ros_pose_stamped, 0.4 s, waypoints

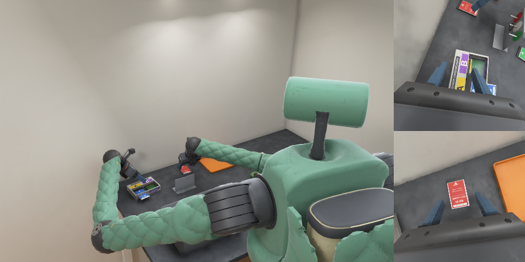R 989 112 41, 50 6 -87, 12 -99 0, 73. L 937 373 61, 18 -62 -77, -96 -29 0, 58. Base. Camera -660 577 1150, 84 -27 -46, -31 -95 -2
right_pose: {position: {x: 0.9892, y: 0.1118, z: 0.0414}, orientation: {x: -0.964, y: -0.056, z: -0.259, w: 0.016}}
right_gripper: {position: 0.0730}
left_pose: {position: {x: 0.9365, y: 0.3731, z: 0.0608}, orientation: {x: 0.754, y: -0.561, z: 0.274, w: 0.205}}
left_gripper: {position: 0.0580}
base: {forward: 0.0000, left: 0.0000, turn_left: 0.000}

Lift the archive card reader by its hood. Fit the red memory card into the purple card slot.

right_pose: {position: {x: 0.9861, y: 0.1160, z: 0.0161}, orientation: {x: -0.964, y: -0.056, z: -0.259, w: 0.016}}
left_pose: {position: {x: 0.9312, y: 0.3761, z: 0.0347}, orientation: {x: 0.755, y: -0.558, z: 0.277, w: 0.203}}
base: {forward: 0.0000, left: -0.0001, turn_left: 0.000}
